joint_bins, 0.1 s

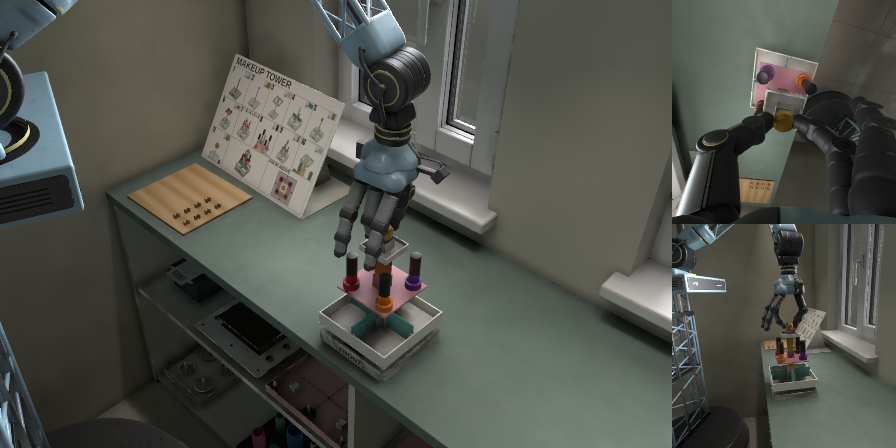R joints -17 52 -44 110 52 42 91, 650 -178 279, -3 -1 -100, -86 -51 3, 23, tips 0 -25 175, 30 95 176, 0 21 178, -30 94 176. Torso joints 710. Base. Camera 165 -1034 1009, 33 73 -59, 91 -41 0

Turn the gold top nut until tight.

125 131 122 128 134 133 159 13 128 128 128 128 128 128 128 128 128 128 128 128 128 128 128 128
